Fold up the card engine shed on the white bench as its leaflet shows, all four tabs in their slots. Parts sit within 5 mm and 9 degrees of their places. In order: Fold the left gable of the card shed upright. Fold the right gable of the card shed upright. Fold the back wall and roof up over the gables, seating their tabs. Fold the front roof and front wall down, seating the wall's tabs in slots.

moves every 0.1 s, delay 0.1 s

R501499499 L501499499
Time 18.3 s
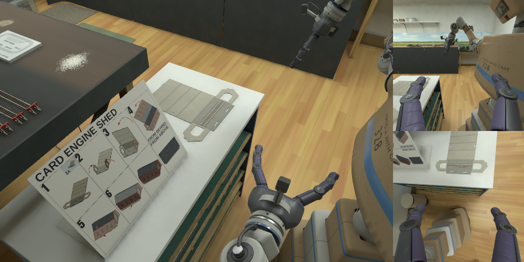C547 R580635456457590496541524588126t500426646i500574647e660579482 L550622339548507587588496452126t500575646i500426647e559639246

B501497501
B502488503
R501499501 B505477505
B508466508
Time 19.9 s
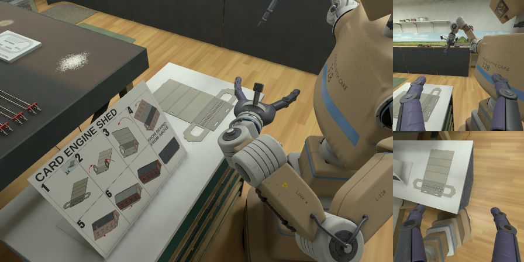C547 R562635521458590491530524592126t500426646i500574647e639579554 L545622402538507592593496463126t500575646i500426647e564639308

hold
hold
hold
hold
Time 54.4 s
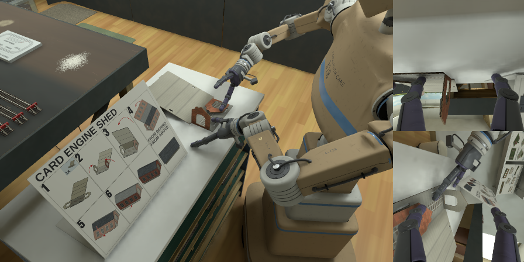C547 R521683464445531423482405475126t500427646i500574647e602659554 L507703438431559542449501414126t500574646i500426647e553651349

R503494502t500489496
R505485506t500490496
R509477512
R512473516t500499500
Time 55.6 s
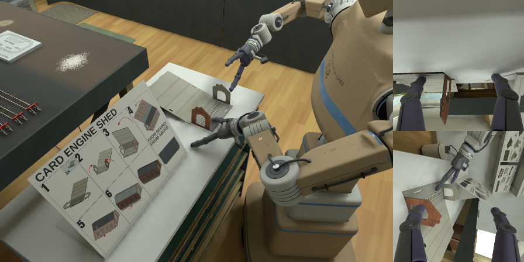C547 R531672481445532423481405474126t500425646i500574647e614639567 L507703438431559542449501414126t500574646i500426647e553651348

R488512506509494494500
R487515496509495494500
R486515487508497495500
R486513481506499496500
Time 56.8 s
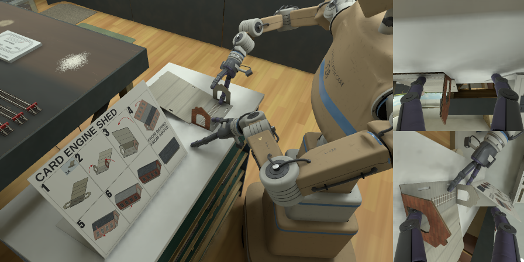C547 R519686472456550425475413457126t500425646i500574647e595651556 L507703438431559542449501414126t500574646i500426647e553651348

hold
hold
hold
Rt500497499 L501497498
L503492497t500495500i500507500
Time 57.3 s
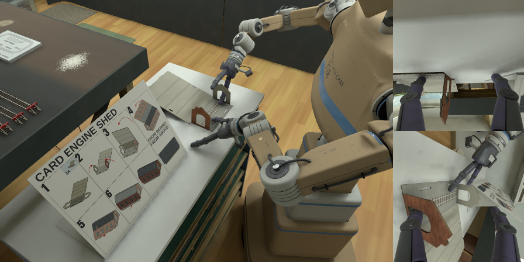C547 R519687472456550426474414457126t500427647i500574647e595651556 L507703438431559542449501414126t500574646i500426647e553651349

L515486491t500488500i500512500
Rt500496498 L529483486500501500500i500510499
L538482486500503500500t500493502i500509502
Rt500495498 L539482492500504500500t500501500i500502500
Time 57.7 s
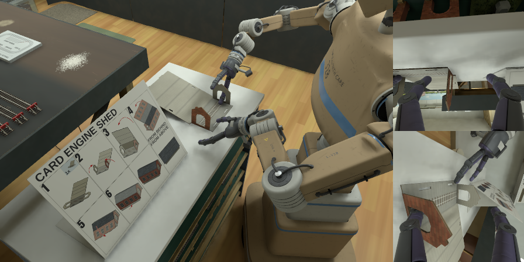C547 R519687472456550426474414457126t500427646i500574647e595651556 L515698434431559542448500415108t500563646i500438647e554651345

L537481503500504501500t500501500
L532482513500504501500t500500499
Rt500495498 L525484522500503500500t500495501i500506501
L517487529t500483502i500525501
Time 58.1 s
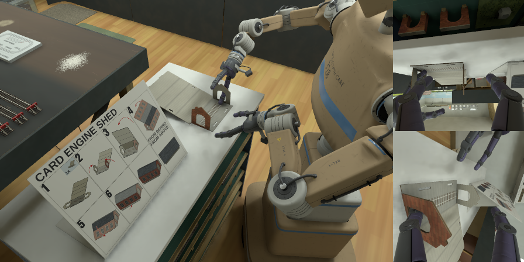C547 R519687472456550425474413457126t500426646i500574647e595651556 L529691437434559546443500418107t500563646i500440647e559659344

L509491533t500494500i500506500
L502492535500498501500t500503498i500493498
Rt500494498 L493494532500497501500i500484498
L486496528500496500500t500506499
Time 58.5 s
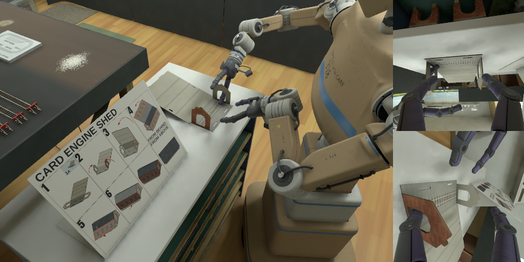C547 R519687472456550425474413457126t500426646i500574647e595651556 L532688451433559545444500417095t500558647i500446648e563666360

Rt500494497 L482497523500496500500
L480498518501496500500t500501500
Rt500493497 L480498514501497500500e490481516
Rt500493497 L483498509500498500500
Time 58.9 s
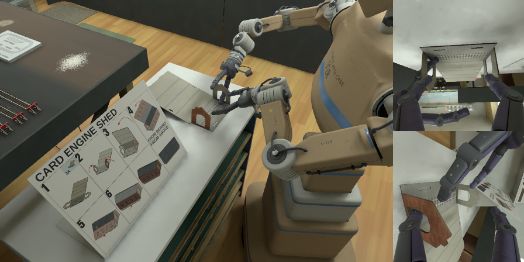C547 R519687472456550425474413457126t500426646i500574647e595651556 L523688461431559541449500414106t500561646i500439647e559659371

L490498504500499500500
hold
hold
Rt500493497
hold
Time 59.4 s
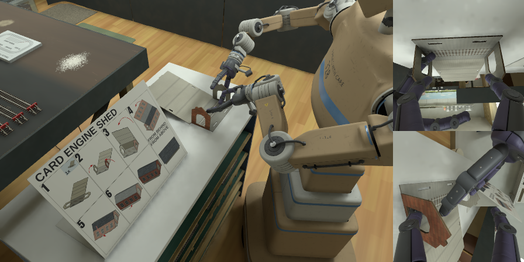C547 R519686472456550425475413457126t500425646i500574647e595651556 L519687463430559540450500413106t500561646i500439647e557655374

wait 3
L501499499
hold
hold
L501499498t500506500i500494500
Rt500492497 Lt500512501i500487500
hold
Lt500507500
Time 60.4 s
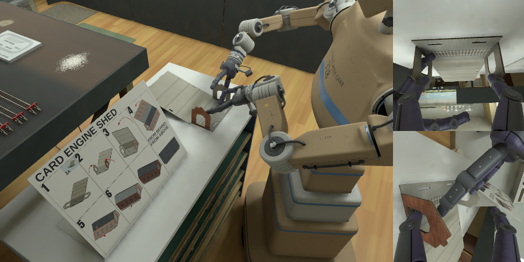C547 R519686472456550425475413457126t500425646i500574647e595651556 L519688463430559540450500413124t500570647i500430647e557655374

L501498499
Rt500492496
hold
hold
Rt500492496
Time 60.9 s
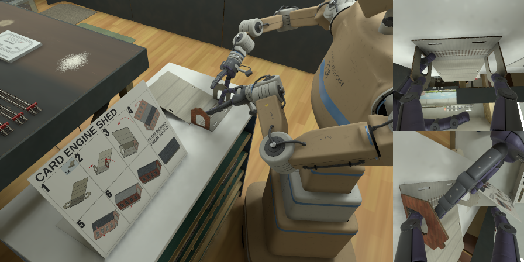C547 R519686472456550425475413457126t500425646i500574647e595651556 L520687463430559540450500413126t500575646i500426647e557655374

hold
Rt500492496
hold
hold
L502499499
L502499500
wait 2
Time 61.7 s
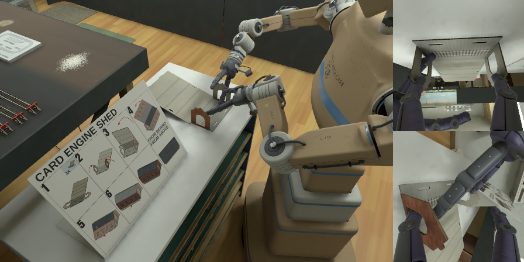C547 R519686472456550425475413457126t500425646i500574647e595651556 L520688463430559540450500413126t500575646i500426647e557656374

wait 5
Lt500488500i500512500
hold
Lt500490499i500511499
Lt500493499i500510499
Lt500494500i500510500
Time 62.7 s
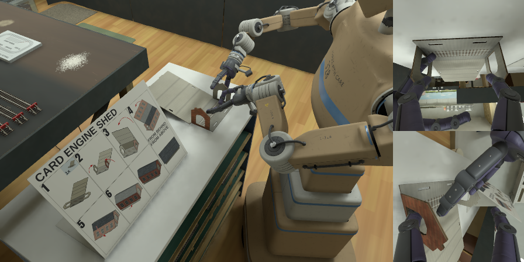C547 R519686472456550425475413457126t500425646i500574647e595651556 L520688463430559540450500413108t500563646i500438647e557655374

Lt500494500i500505500
Rt500493496 Lt500494500i500504500
Lt500501500i500507500
Rt500493497 Lt500491501i500524499
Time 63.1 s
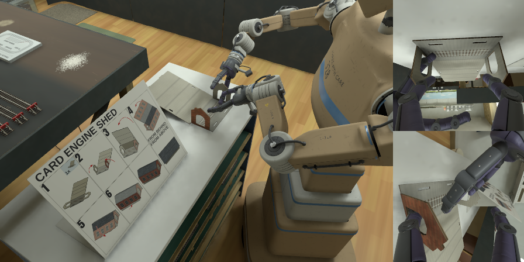C547 R519686472456550425475413457126t500425646i500574647e595651556 L520688463430559540450500413093t500555646i500446647e557655374

Rt500494498 L501498498t500498500i500501500
Li500495500
Rt500495498
Rt500495498
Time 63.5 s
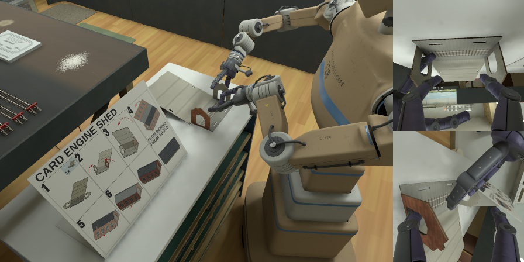C547 R519687472456550425475413457126t500425646i500574647e595651556 L520687463430559540450500413081t500552647i500454647e557656374

hold
Rt500496499
hold
Rt500496499 L500502499501501501500
L500508498502501502500
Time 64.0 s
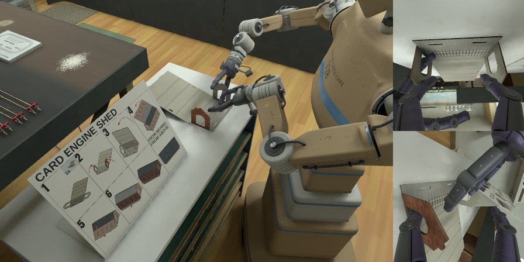C547 R519687472456550425474413457126t500426646i500574647e595651556 L520688463430559540450500413087t500553646i500449647e557656374

Rt500496498 L501514495
L506517493501500501500
L510518493
L511518493
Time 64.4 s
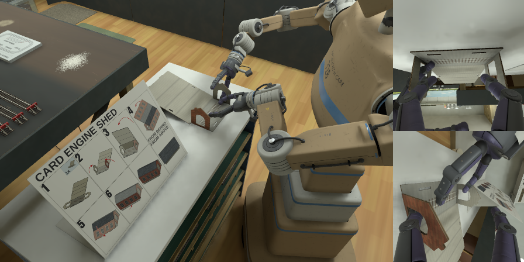C547 R519687472456550426474413457126t500426646i500574647e595651556 L521694461429557542449500414088t500553646i500449647e555652371

L509517494
L507515495
L504511497
Rt500497499 L502507498
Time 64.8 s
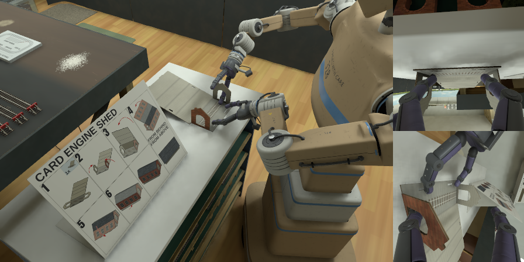C547 R519687472456550425474413457126t500426646i500574647e595651556 L524701459429557542450500414088t500553646i500449647e554651370

L501505499
L501504499
R500498499 L501504499
R497494498t500497499 L501506499
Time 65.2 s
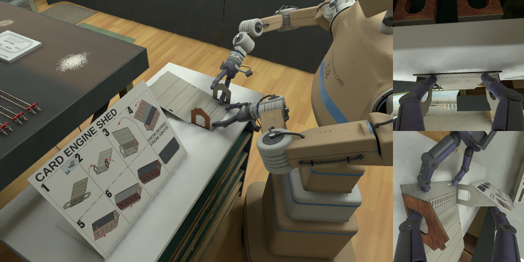C547 R519687472456550426475413457126t500427646i500574647e595651556 L524703459429556542450500414088t500553646i500448647e554651371

R498490501t500498499 L500507499
R502486506500499500500 Lt500499500i500499500
R509484514t500501501
R515485524500500500500
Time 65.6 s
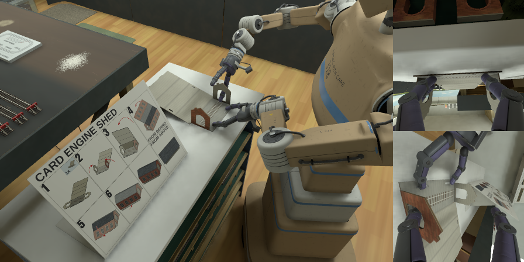C547 R519683474456550425475413457126t500424645i500574647e595650557 L524703459428556542449499414089t500554646i500448646e554650372

R514488534497501502500 Lt500498500
R504490541492503505500
R491493544490506508500 Lt500498501i500499501
R480497542490507508500
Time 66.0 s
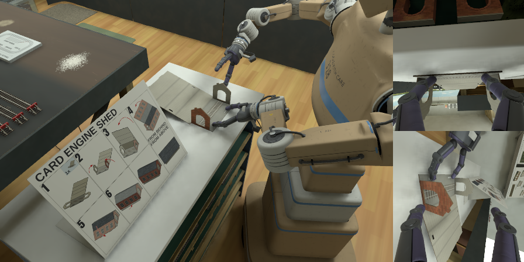C547 R522678489452543423477410464126t500425646i500574647e605643564 L524703459428556542449499414089t500554645i500448646e554650372

R472502538490508508500 Lt500497501
R468504534491509507500
R466506530492509507500
R464507526493509507500
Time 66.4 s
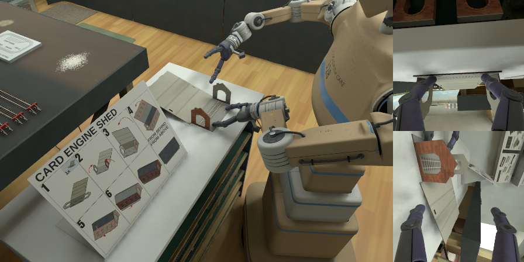C547 R509679505440527425484404479126t500425646i500574647e608645564 L524703459428556542449499414089t500553646i500448647e554650371

R463508520494509506500
R462507515494509505500 Lt500497501
R463507506495508504500
R466506495496506503500
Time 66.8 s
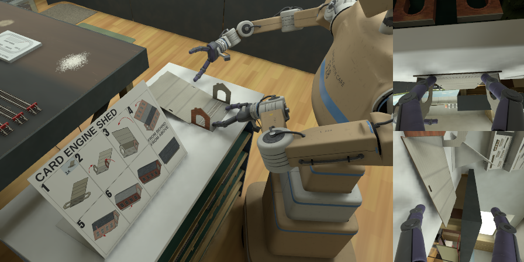C547 R493682513429514431490401490126t500425646i500574647e600653557 L524703459428556542449499414089t500553646i500448647e554650372

R471504485498504502500
R478502478
R487496481 Lt500496501
R496490489 Lt500497500
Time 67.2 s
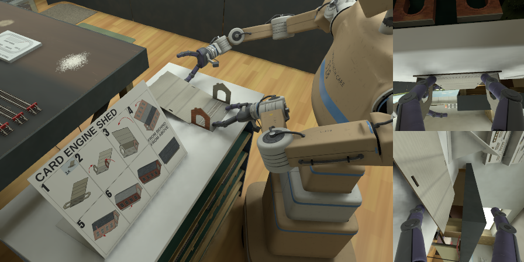C547 R482684507426510433492401493126t500425646i500574647e590657549 L524703459428556541449499414089t500553646i500448647e554650372

R503482495500499500500
R508472495500495500500 Lt500497500
R512464492500492500500t500500499
R517461490500491500500
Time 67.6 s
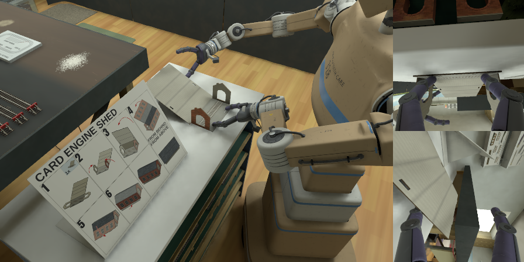C547 R484676505429510430492401493126t500424646i500574647e590656550 L524703459428556541449499414089t500553646i500448647e554650372

R521461487500490500500e505480515 L501506499
R524465485500489500500t500502500 Lt500496501
R527470483500491500500t500502501
R530475481
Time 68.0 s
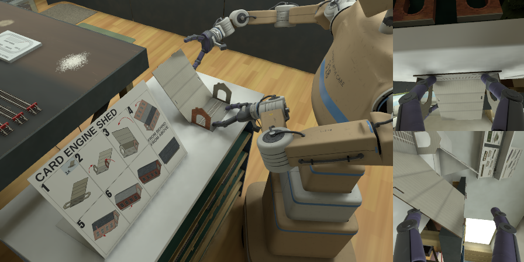C547 R492661500439511421493401492126t500424645i500574647e593648556 L524703459428556541449499414089t500553646i500448647e554650372

R532480480 L500507499501500498500i500500501
R532483480t500502501
R531488480
R530493481 Li500501500
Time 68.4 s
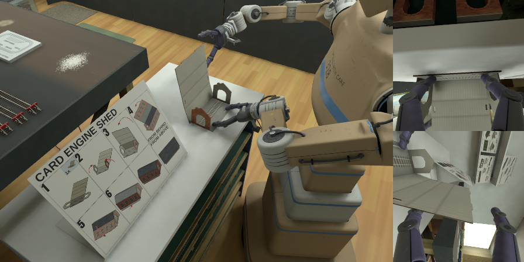C547 R506654492441511420493401491126t500424645i500574647e602646561 L524703459428556541449499414089t500553646i500448647e554650372

R529497482t500502501
R525501484
R520504487
R518506488
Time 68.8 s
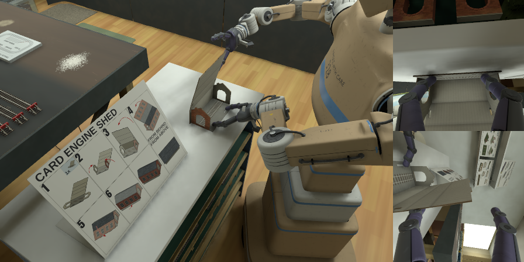C547 R517653486441511420494401491126t500426646i500574647e609644564 L524703459428556541449498414089t500553646i500448647e554650372

R515508490 Lt500496500
R512509491t500498500
R509509493t500497499
R508509494
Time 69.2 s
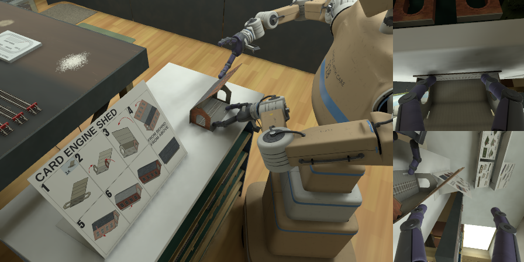C547 R522656483441511420494401491126t500428647i500574647e613644565 L524703459428556541449499414089t500553646i500447646e554650372

R507508495t500497499
R506506495t500496498
R504505496t500496498 Lt500496501i500502501
R503504497t500496498
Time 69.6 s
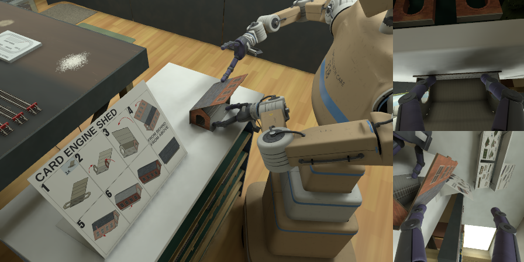C547 R524659481441510420494401491126t500427647i500574647e615645565 L524703459428556542449499414089t500553646i500447646e554650372

R502504498t500495498
hold
Rt500493497 Li500502500
Rt500492497
hold
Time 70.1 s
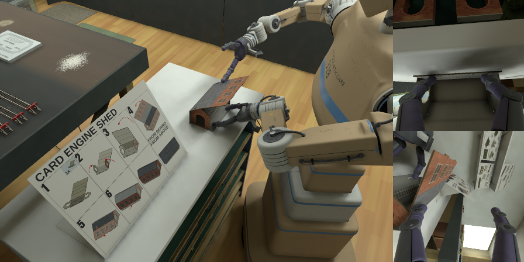C547 R524659481441510420495401491126t500428647i500574647e615645565 L524703459428556542449499414089t500553646i500448647e554650372

Rt500491496
hold
R501500499t500508499i500488500
R499496500t500511500
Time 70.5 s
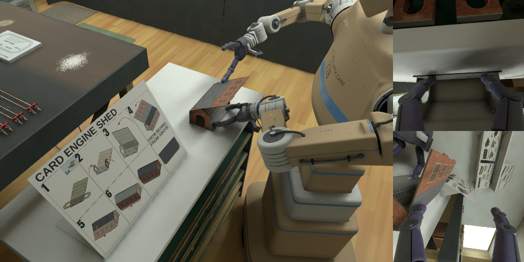C547 R524659481441510420495401491126t500427646i500574647e615645565 L524703459428556541449498414089t500553646i500447646e554650372

R500493506t500511500i500489500 Lt500495501i500503501
R505493515t500509500i500490499
R511496519t500506500i500490500
R514500516t500505500i500490500
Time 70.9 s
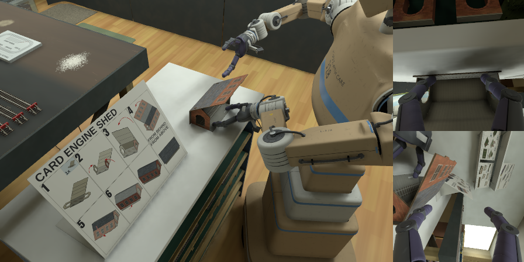C547 R526657485441511420493401491101t500440646i500558647e616641567 L524703459428556541449498414089t500553646i500447647e554650372

R516503511499500500500t500505500i500489500
R518505506499499499500t500507500i500489500
R519507502t500508500i500489500 Lt500495500
R518508499t500508500i500489500
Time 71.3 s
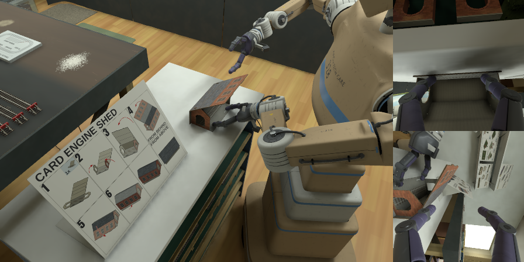C547 R532659490442511419492401492081t500448646i500545647e621631570 L524703459428556541449498414089t500553646i500448647e554650372

R518508498499499500500t500508500i500495500
R518508496499499499500t500507500i500495500 Li500504500
R518509495t500507500i500497500
R516508493499499499500t500508500
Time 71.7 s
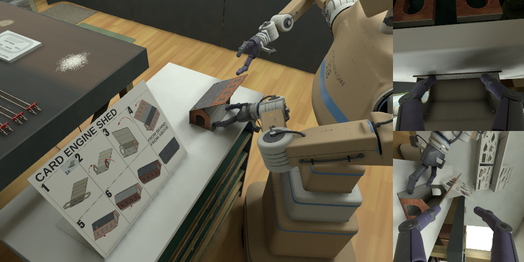C547 R540663489443511419491401493064t500457646i500538647e622625571 L524703459428556542449499414089t500553646i500448646e554650372

R515508492t500505499i500487498 Li500504501
R514508491t500504500i500499500 L501506499
R512507489500499499500i500501500
R508506487t500501500
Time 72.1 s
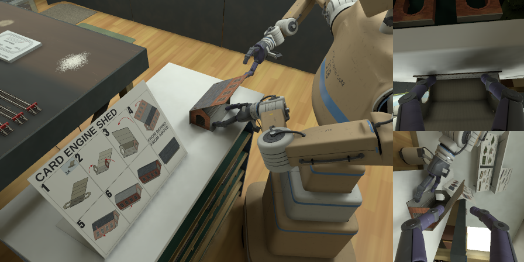C547 R546667486443510418491401494051t500464646i500531646e623625571 L524703459428556541449499414089t500553646i500448647e554650372

R502504486 Lt500495501
R496501484
R492499483500500501500
R492499484501500502500
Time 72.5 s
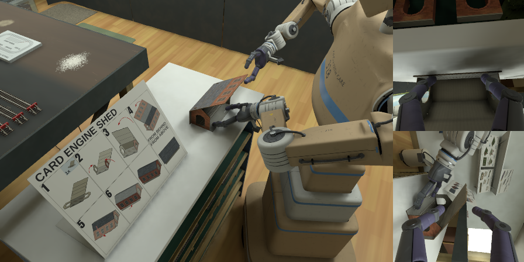C547 R546669480444510418490401494054t500464646i500535647e624632569 L524703459428556542449499414088t500553646i500448647e554650372

R493499486504499505500t500512500i500488500
R495498489507499508500
R497499493509498512500t500512500i500488500
R499499496510498514500t500503499i500495499
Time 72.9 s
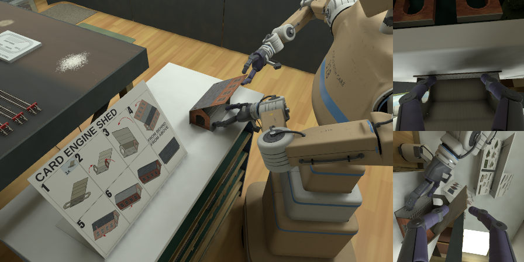C547 R543668475444510418499401488035t500474646i500526647e623641567 L524703459428556541449499414088t500553646i500448647e554650372

R500499499511498515500t500513496i500481494
R501499499511498516500t500505499i500493498
R501500499513498518500t500514495i500480492
R502503498515497521500t500518492i500473486 Lt500494500
